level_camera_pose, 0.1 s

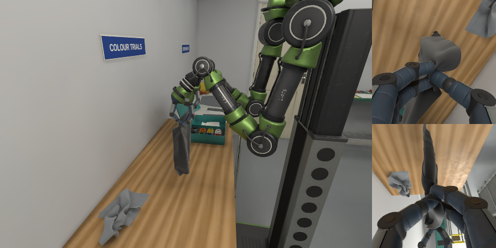R 24 301 949, -7 83 -56, 99 0 -12, 0, tips 0 -2 144, 12 4 147, -12 5 147. L -20 303 743, -6 100 3, -99 -6 -11, 0, tips 0 4 142, 12 -7 145, -12 -8 145. Base. Camera 1494, 0 38 92, 100 0 0
R506575487493583444599500488000t500500500i500500500m500500500 L495576436494600503401494489000t500500500i500500500m500500500 B500500500

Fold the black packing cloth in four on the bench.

R503575488t500519489i500482491m500484492 L492576436494600503401494488000t500489494i500511495m500512495
